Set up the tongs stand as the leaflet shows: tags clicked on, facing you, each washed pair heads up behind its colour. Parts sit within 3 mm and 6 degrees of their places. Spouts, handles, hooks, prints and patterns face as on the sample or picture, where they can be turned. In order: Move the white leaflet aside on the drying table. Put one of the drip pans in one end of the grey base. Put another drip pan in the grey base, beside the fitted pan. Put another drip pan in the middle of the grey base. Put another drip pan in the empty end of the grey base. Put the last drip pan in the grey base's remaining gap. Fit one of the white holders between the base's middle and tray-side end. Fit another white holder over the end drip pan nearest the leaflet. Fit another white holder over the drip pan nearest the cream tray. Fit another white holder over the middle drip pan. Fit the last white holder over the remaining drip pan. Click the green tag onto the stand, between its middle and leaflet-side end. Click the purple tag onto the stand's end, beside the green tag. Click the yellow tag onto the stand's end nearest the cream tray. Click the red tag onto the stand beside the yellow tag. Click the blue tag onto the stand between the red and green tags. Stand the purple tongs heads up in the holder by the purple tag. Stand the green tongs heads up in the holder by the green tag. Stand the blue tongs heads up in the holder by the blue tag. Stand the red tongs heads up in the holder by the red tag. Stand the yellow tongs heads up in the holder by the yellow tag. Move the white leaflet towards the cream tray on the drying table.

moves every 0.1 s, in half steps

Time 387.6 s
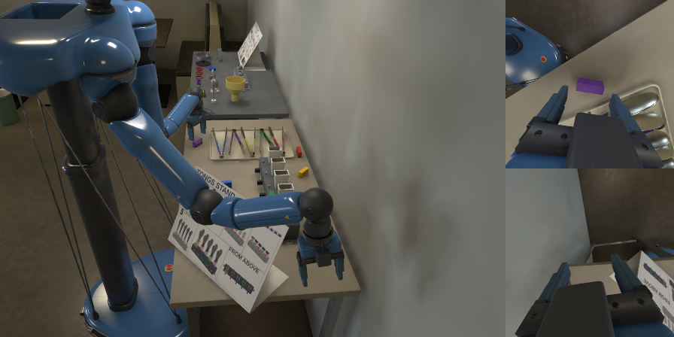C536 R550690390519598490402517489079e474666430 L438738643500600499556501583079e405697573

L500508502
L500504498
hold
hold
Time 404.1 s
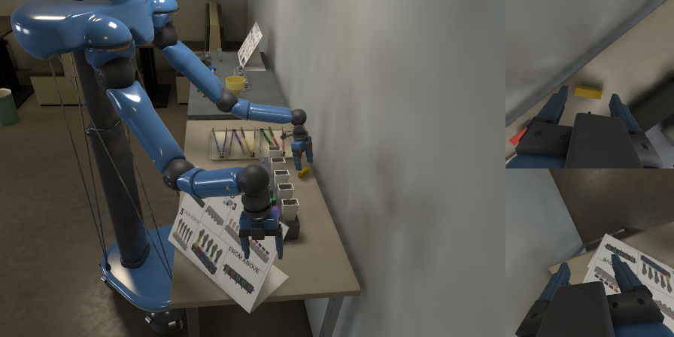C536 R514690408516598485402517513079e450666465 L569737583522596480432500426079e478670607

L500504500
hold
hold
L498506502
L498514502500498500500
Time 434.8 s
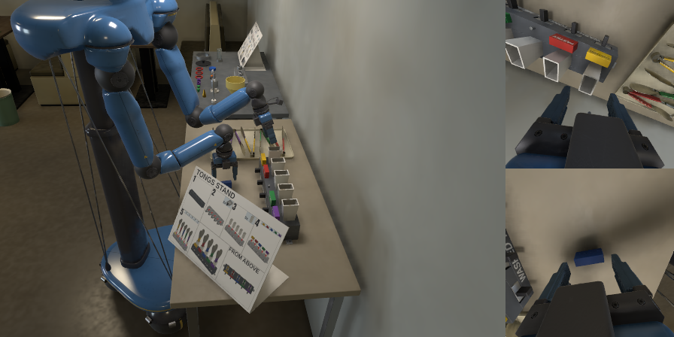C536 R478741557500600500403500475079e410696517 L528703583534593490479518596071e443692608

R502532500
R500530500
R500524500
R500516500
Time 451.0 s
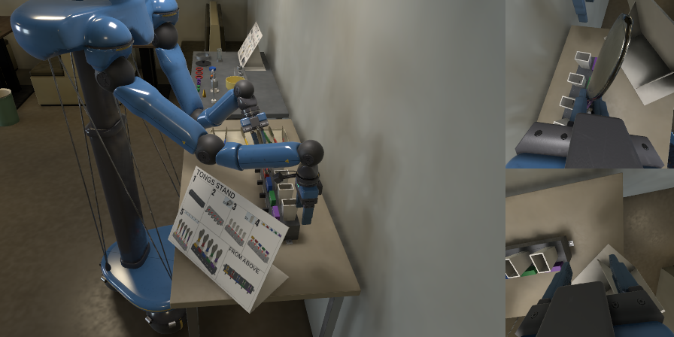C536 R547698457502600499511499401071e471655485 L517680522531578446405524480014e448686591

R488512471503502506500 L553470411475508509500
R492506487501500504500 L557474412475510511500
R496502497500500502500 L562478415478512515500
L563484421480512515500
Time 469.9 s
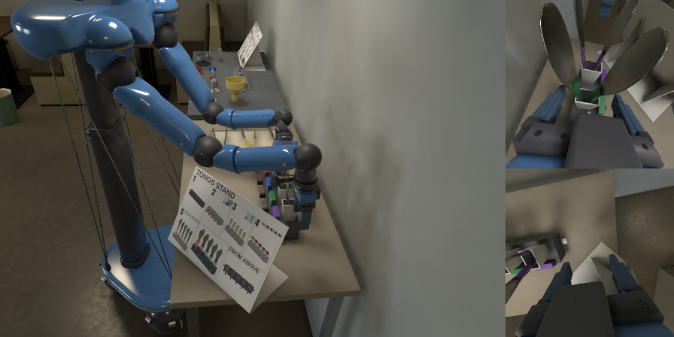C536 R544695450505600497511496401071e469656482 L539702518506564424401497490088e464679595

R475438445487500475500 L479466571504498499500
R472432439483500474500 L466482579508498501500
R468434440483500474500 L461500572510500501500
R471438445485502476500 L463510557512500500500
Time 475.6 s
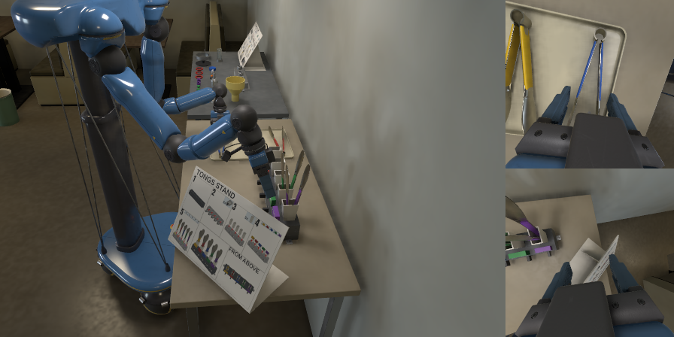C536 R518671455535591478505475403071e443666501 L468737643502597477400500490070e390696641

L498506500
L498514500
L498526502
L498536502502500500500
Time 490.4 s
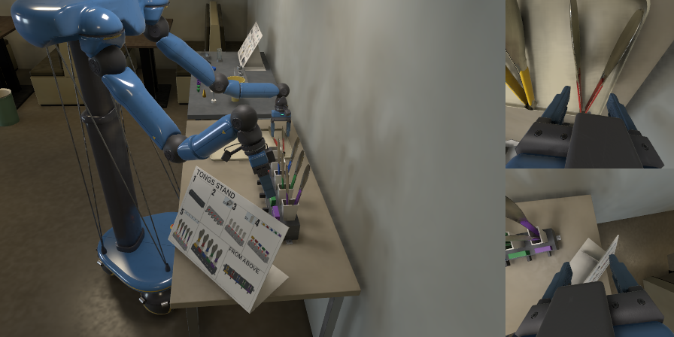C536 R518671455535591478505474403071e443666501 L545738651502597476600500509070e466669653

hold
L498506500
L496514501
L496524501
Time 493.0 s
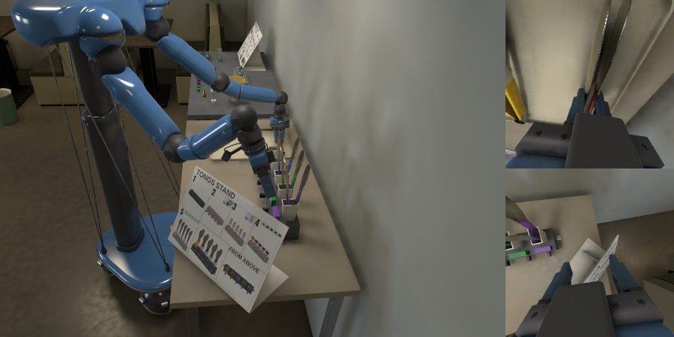C536 R518671455535591478505475403071e443666501 L544748651503597477599500510023e467667653

L498500500500500500490
L498500500500500500491
L500498500500500500492
L500490500500500500493
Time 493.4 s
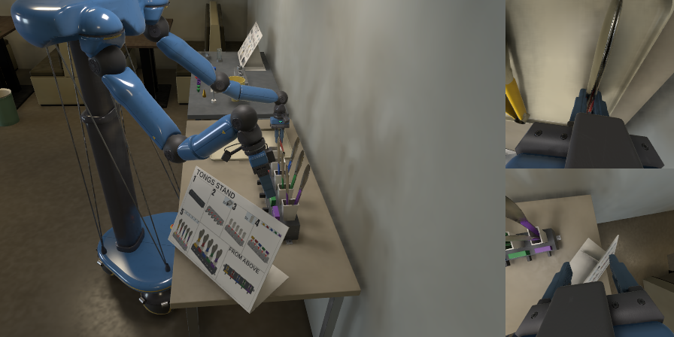C536 R518671455535591478505475403071e443666501 L544748651503597477599500510015e467667653

L500476498500502500493
L498464488496510497500
L497456476493518495500
L498452466491526493500
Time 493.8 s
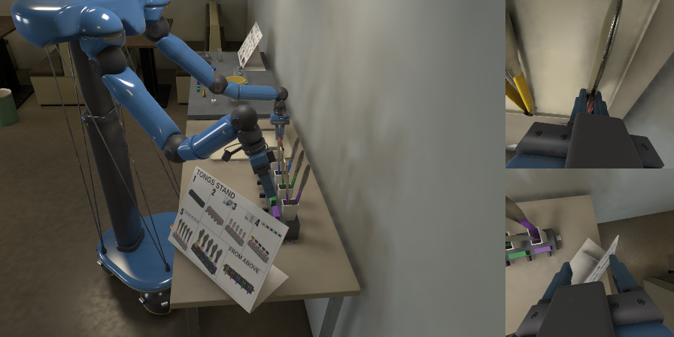C536 R518671455535591478505474403071e443666501 L544741648503597474600498503015e464670652

L497452460489532491500
L496454458489534489500
L497456460488534487500
L497458462488532487500
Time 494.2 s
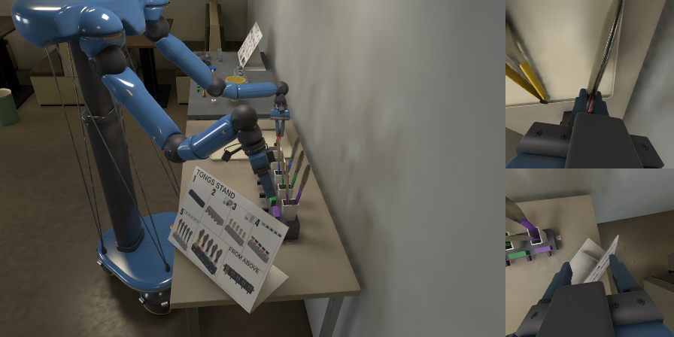C536 R518671455535591478505475403071e443666501 L544730639503594465597488478015e462672650

L495458462488532487500
L495460464488532485500
L497462464488532485500
L495464464490532485500
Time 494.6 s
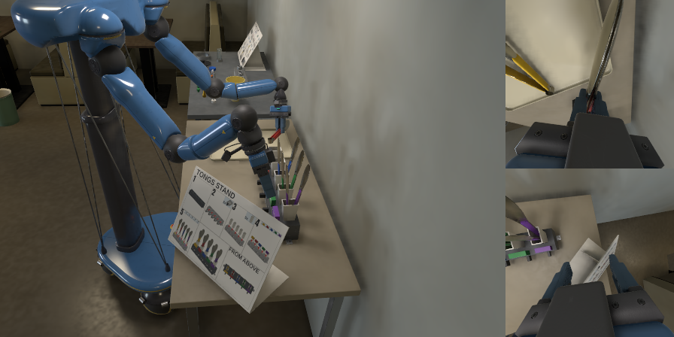C536 R518671455535591478505474403071e443666501 L543722631504590456587476457015e461673649

L498464466490532483500
L496466466487532481500
L497466464487530481500
L495466464489530481500
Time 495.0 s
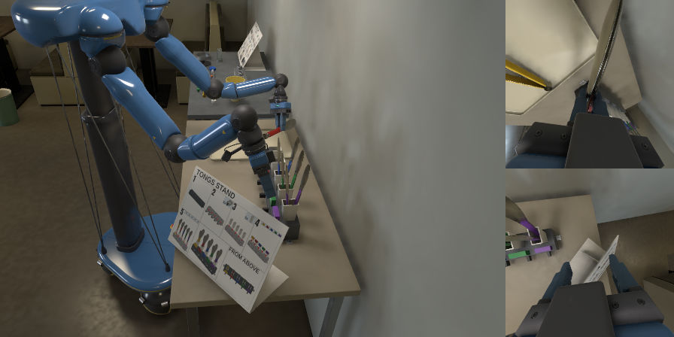C536 R518671455535591478505475403071e443666501 L542714623504585448569460440015e460674648

L496466466489530481500
L498468468489528479500
L498468468489528477500
L496470466489528477500
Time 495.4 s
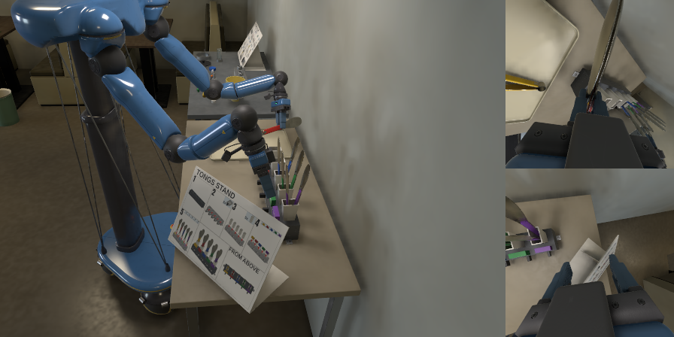C536 R518671455535591478505475403071e443666501 L541707615505580440547445430015e460675646

L496470466489528477500
L496470466489526477500
L496470466491526477500
L496472468491526475500
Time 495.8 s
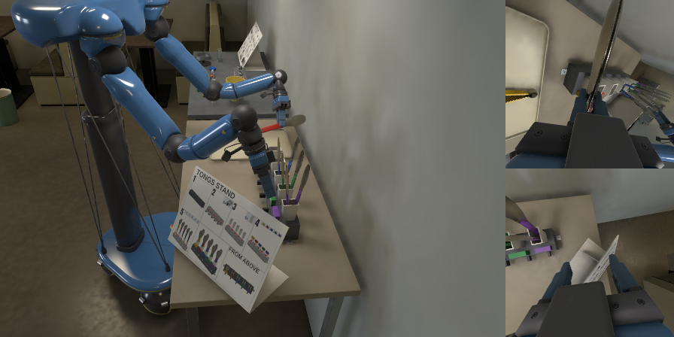C536 R518671455535591478505474403071e443666501 L541700608506574433521434428015e459675645

L496472468489526475500
L496474466489524475500
L496474466490524473500
L496474466490524473500
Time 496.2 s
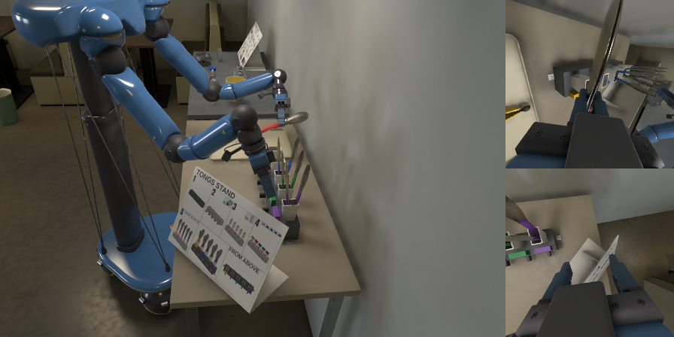C536 R518671455535591478505474403071e443666501 L540695600506568427493427432015e459676643

L496474468490524473500
L496474468490522473500
L496476466490522471500
L496478466490520471500
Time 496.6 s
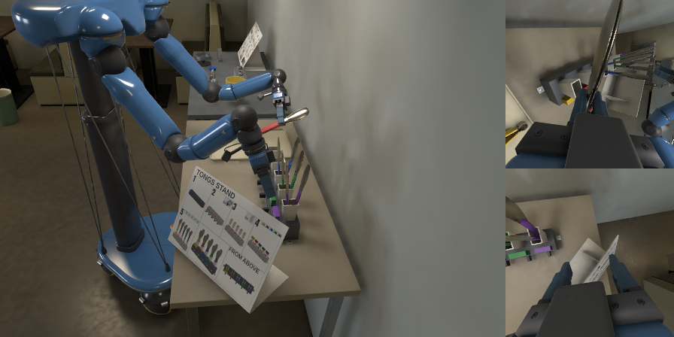C536 R518671455535591478505474403071e443666501 L539689593506561421465427441015e458676642

L496476466490520471500
L496476466492520469500
L497478464492518469500
L495480464490518469500
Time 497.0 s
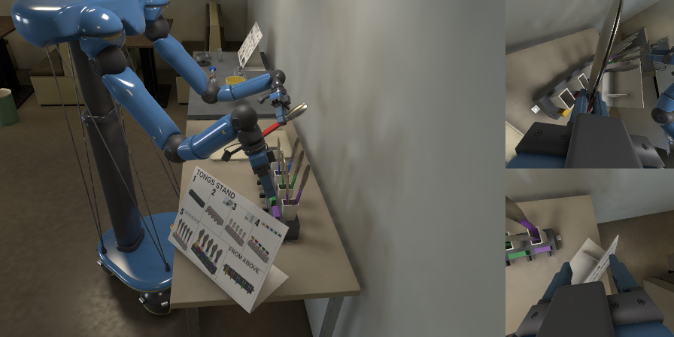C536 R518671455535591478505474403071e443666501 L538685585508554416441435453015e458677640

L496480466490518469500
L493480465492518469500
L495482464492516469500
L495484462492516467500
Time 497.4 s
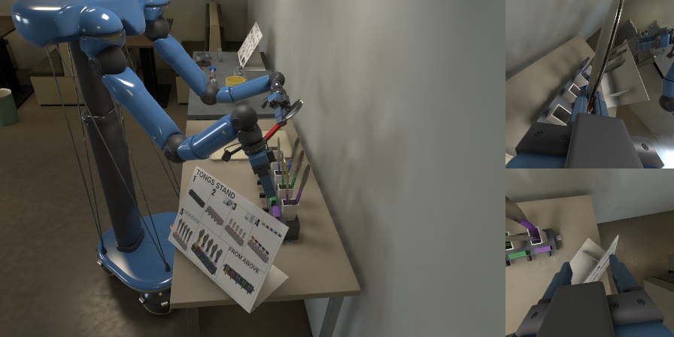C536 R518671455535591478505474403071e443666501 L537680577508546411421449467015e457677637

L495484462492516467500
L493484463492514467500
L495484462492512467500
L495486460492512467500
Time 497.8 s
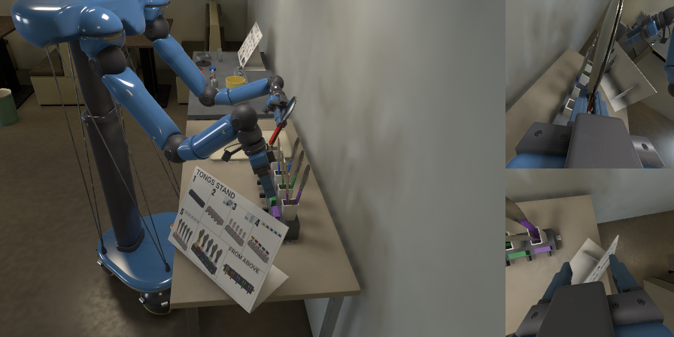C536 R518671455535591478505475403071e443666501 L536677568509538408407470479015e455678635

L494488458493512465500
L495490460494512467500
L495494462494510471500
L496502470495506478500
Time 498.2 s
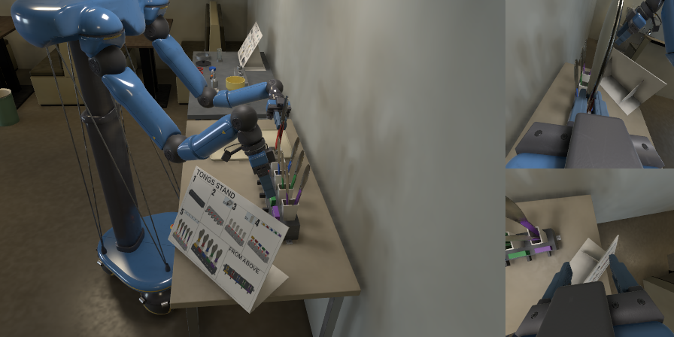C536 R518671455535591478505475403071e443666501 L535675560509531405401493488015e455678632

L495510480496504486500
L497512492499502492500
L500510498
L500506500
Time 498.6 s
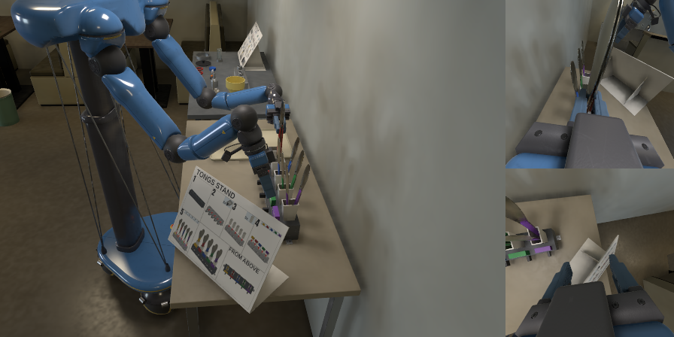C536 R518671455535591478505475403071e443666501 L535678557510529405400500490015e454679631

hold
hold
L496506501
L496514499500500502500
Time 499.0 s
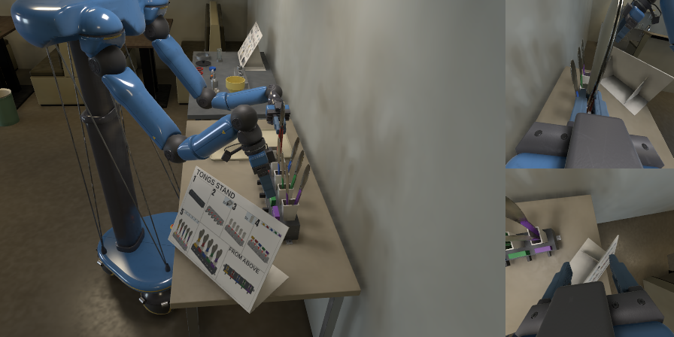C536 R518671455535591478505475403071e443666501 L535679557509529405400500490015e453679631

L498522498
L498528500
L500538500
L500546500500500502500
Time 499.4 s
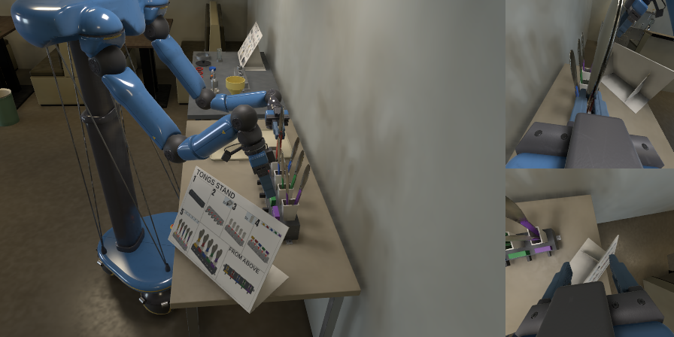C536 R518671455535591478505475403071e443666501 L535686556509529405400499490015e452680631

L500552502
L500554502500500502500
L500552500
L500548500500500502500
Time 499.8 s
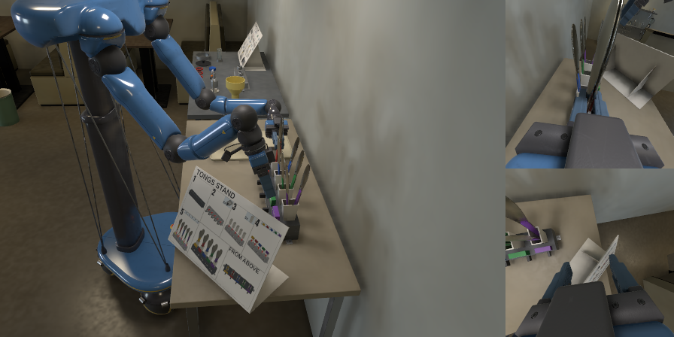C536 R518671455535591478505475403071e443666501 L535697557508529405400498490015e452680631

L500538500
L500528502
L500520502
L500514500
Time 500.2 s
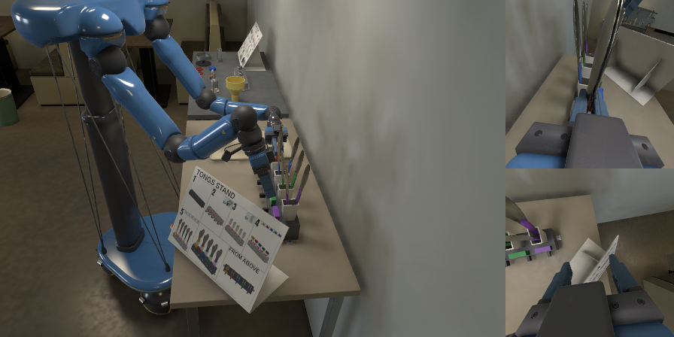C536 R518671455535591478505475403071e443666501 L535705557508529405400497491015e453679631

L500510500
L498514500
hold
hold
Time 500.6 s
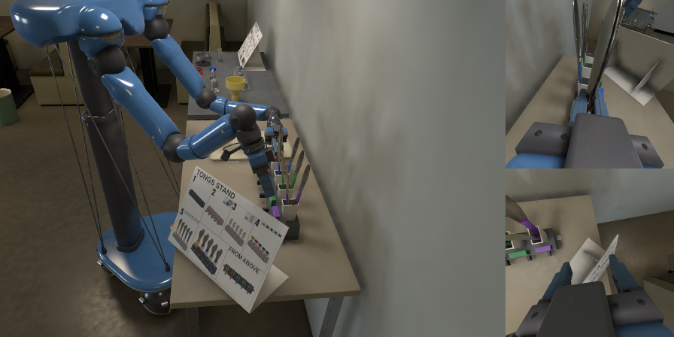C536 R518671455536591478505474403071e443666501 L535705557508529405400498490015e453679631

hold
L500516498500500502540
L500516498500500502540
L498516498502500502540
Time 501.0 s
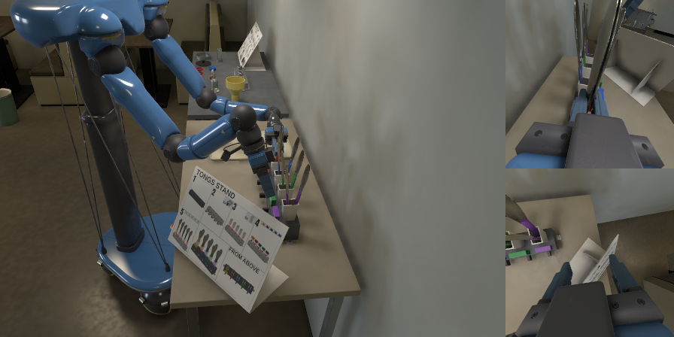C536 R518671455536591478505474403071e443666501 L535705557508529405401497490018e453679631

L498514498502500502540
L500504500500500500540
L498500500500500500538
L498496500
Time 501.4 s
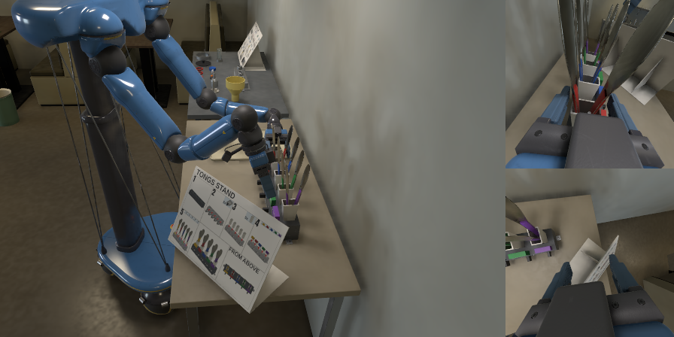C536 R519671455535591478505475403071e443666501 L535707557508529405401496490078e453679631

hold
hold
hold
L501498506
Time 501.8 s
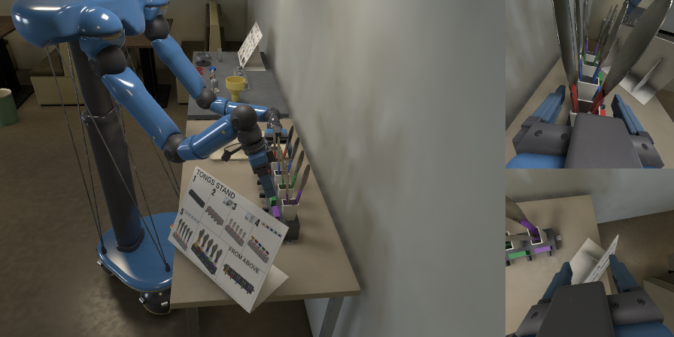C536 R518671455535591478505474403071e443666501 L535707557508529405401496490088e453679631

L498496514
L496492531
L494484549
L491484568504500499500
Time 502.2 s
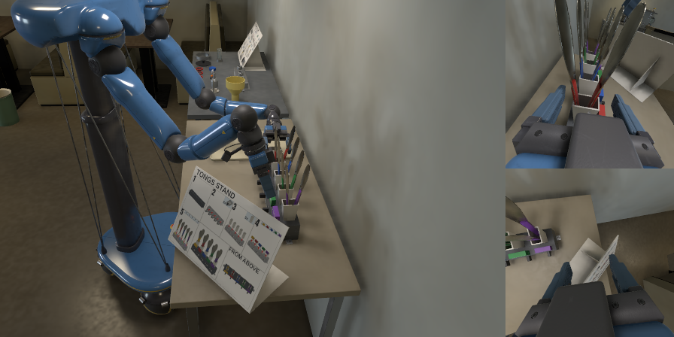C536 R518671455535591478505475403071e443666501 L534705563508529405401497490088e451681634

L487492582512500500500
L480502589520500501500
L474516590529500502500
L469526589533500502500
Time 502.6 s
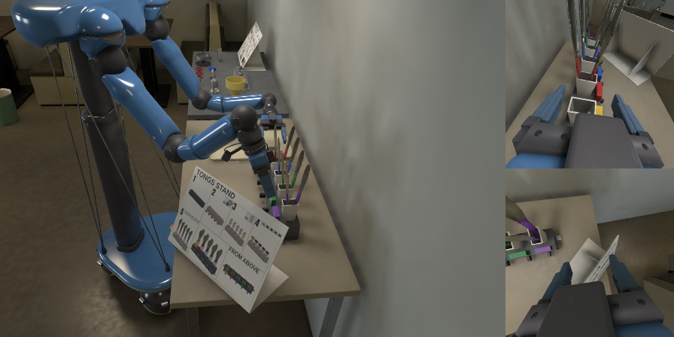C536 R518671455535591478505475403071e443666501 L530705582508543410401497489088e445685640

L467530589535502503500
L466532591537502503500
L466534593537502503500
L466536595537500503500
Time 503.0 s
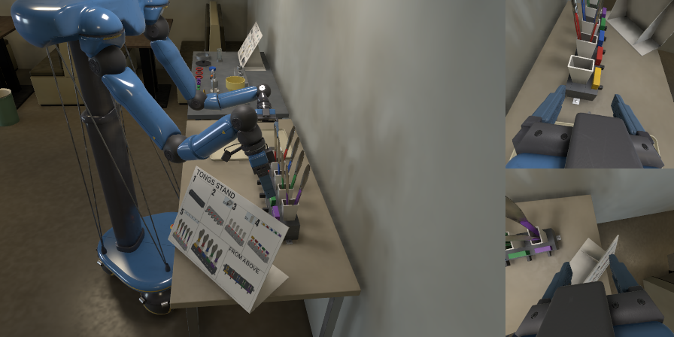C536 R518671455535591478505475403071e443666501 L523712603507566425401498489088e440688644

L466538595537500503500
L464538596537502503500
L464540594535502503500
L464542594537500503500
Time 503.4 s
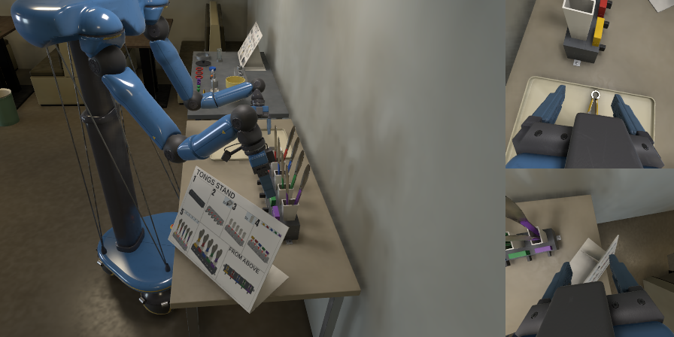C536 R518671455535591478505475403071e443666501 L515720624505583445401499489088e435690647

L466546591537500503500
L469546583535502503500
L471544572533502504500
L479540557527502503500
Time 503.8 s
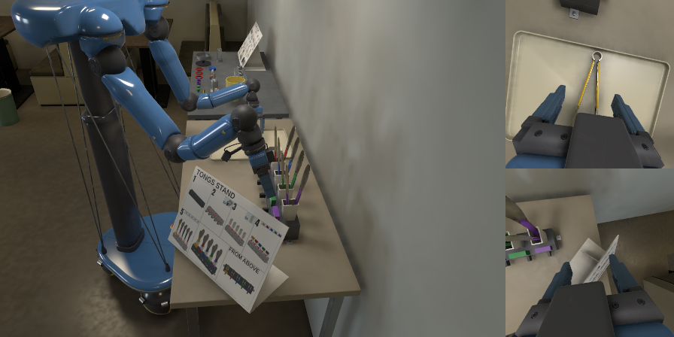C536 R518671455535591478505475403071e443666501 L508730642503595468401499489088e429692648

L485536536518502502500
L490528517510500501500
L497518506
L500510502
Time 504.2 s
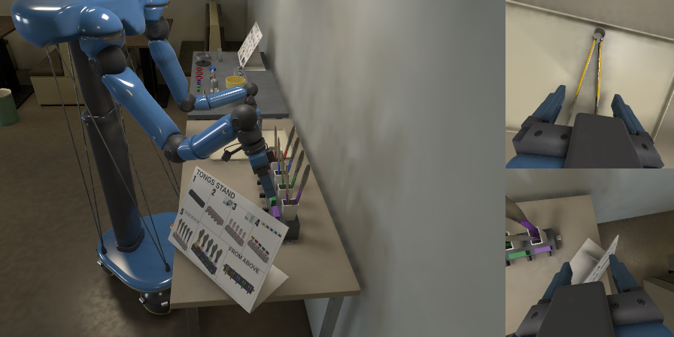C536 R518671455535591478505475403071e443666501 L506737647502597477401500489088e427693648

hold
hold
hold
L500500498500500500482
hold
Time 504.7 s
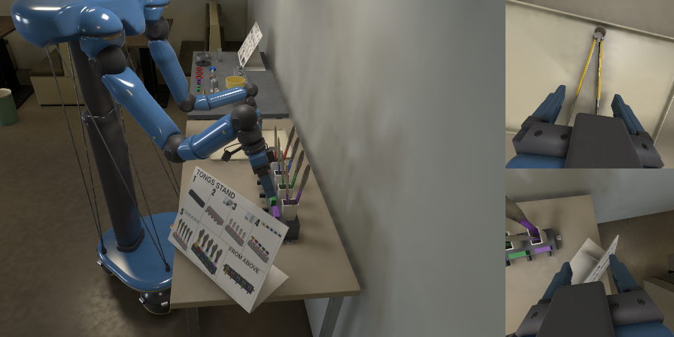C536 R518671455535591478505475403071e443666501 L506737647502597477401500489088e427693648

hold
hold
hold
hold
L500502500
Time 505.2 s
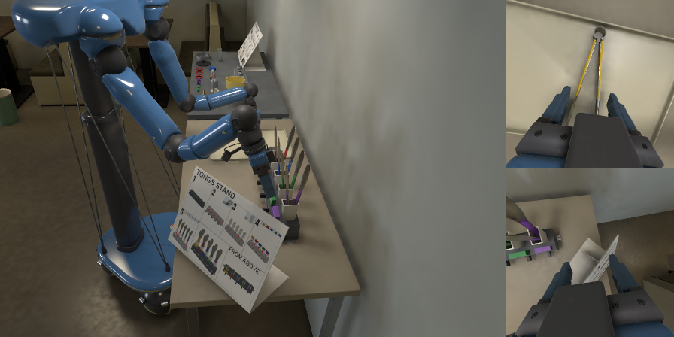C536 R518671455535591478505475403071e443666501 L506737647502597477401500489070e427693648

L500508500
L502520500500502500500
L502532500
L500536500
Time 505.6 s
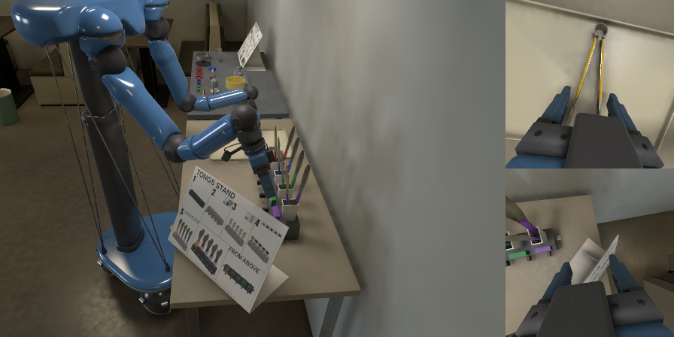C536 R518671455535591478505475403071e443666501 L506742647502597477400500490070e427693648

L498532500
L500522500
L500514500
L500508500
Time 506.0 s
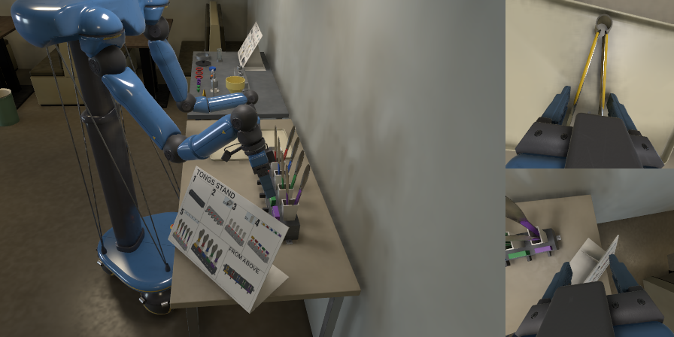C536 R518671455535591478505474403071e443666501 L506747647502597476400500490070e426693648

hold
hold
hold
L500498500500500498460
L500498500500500498460
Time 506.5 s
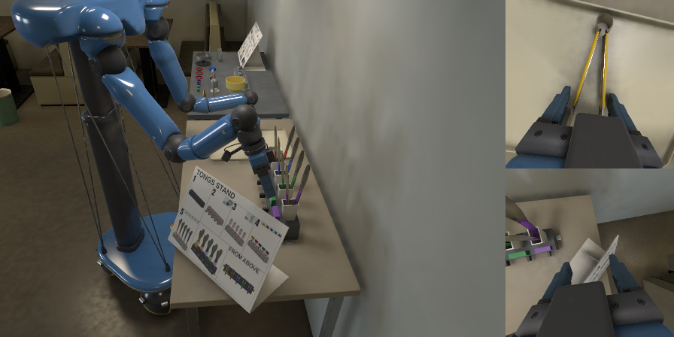C536 R518671455535591478505475403071e443666501 L506748647502597476400500490070e426693648

L498500500500500500460
hold
L500500500
L500500500500500500460
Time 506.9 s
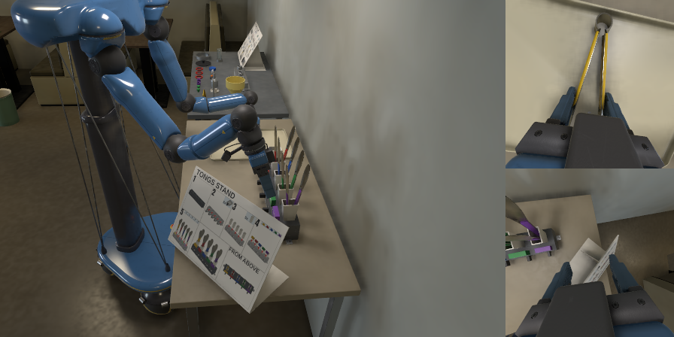C536 R518671455535591478505475403071e443666501 L506748647502597476400500490046e426693648

L500498500500500500490
L500498500500500500490
L500500500500500500490
L500500500500500500490
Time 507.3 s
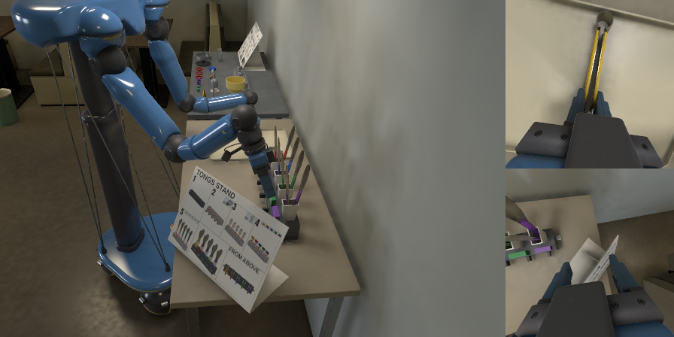C536 R518671455535591478505474403071e443666501 L506748647502597476400500490021e426693648

L500500500500500500490
L500500500500500500490
L500500500500500500490
L500500500500500500492
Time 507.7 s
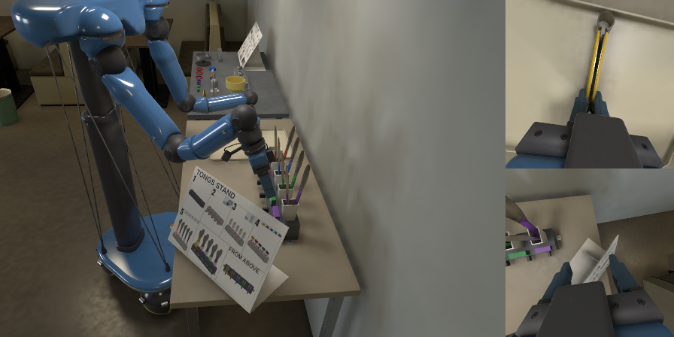C536 R518671455535591478505475403071e443666501 L506748647502597476400500490015e426693648

L500500500500500500492
L500500500500500500492
L500494500
L498484500
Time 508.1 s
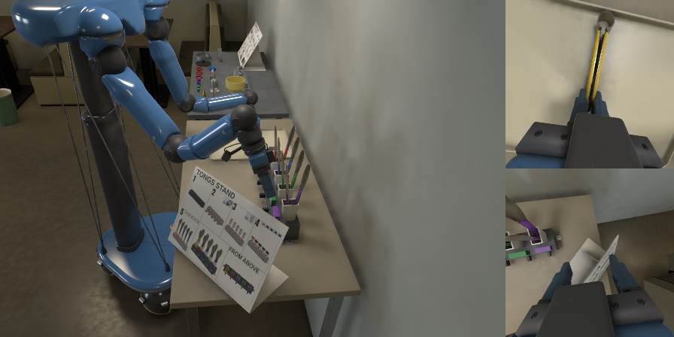C536 R518671455535591478505474403071e443666501 L506747647502597477400500490014e426693648

L501470496500494500500
L508458485496486503500
L515454476493478505500
L518452471489470508500
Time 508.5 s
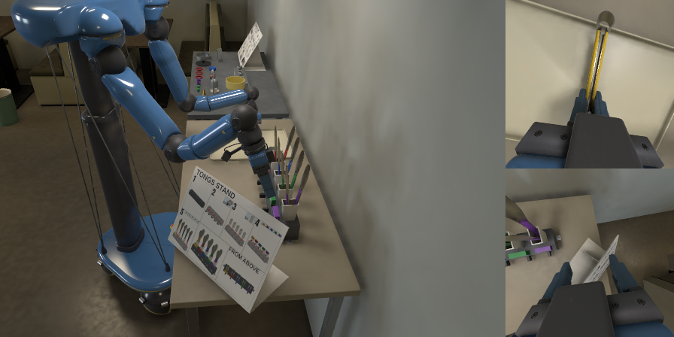C536 R518671455535591478505474403071e443666501 L508739644503597474402498480014e428692647

L520452469487466508500
L520454469487466508500
L518456471487466510500
L519456473487466510500
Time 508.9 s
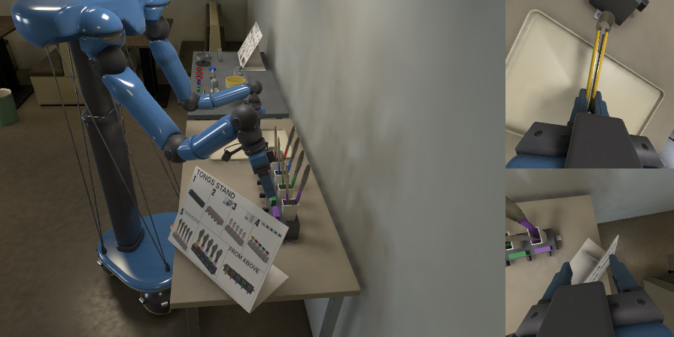C536 R518671455535591478505474403071e443666501 L512729637505594466411488456014e432691647

L517460474487466510500
L514462472485468512500
L515462474485468512500
L515462474486468514500
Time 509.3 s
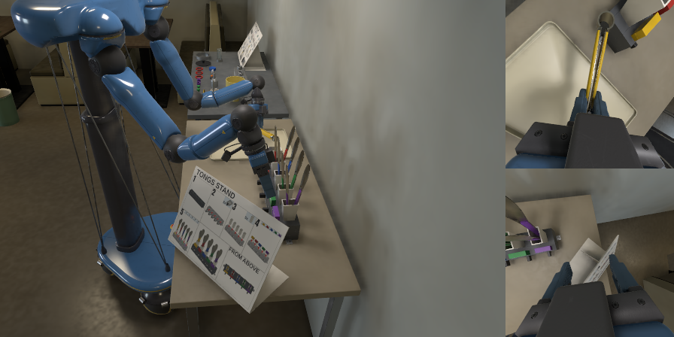C536 R518671455535591478505474403071e443666501 L516720631506591458427476437014e436689647

L513462474486468514500
L513464476486468514500
L513466476486470514500
L511466476486470516500
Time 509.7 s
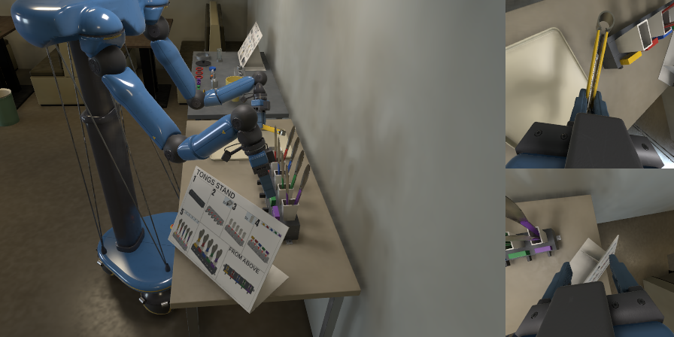C536 R518671455535591478505474403071e443666501 L519713626507586450447461424014e440688647

L511468476484470516500
L511468476484470516500
L511468476484472518500
L511468476485472520500
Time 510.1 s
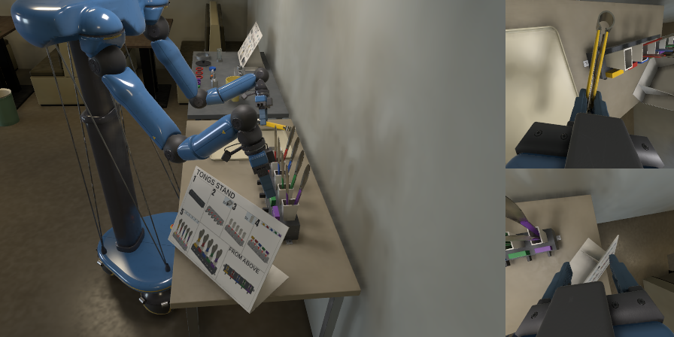C536 R518671455535591478505474403071e443666501 L522706620508581442471447420014e443686647

L509470477485472520500
L509470477485472520500
L509472479485474520500
L509472479485474520500
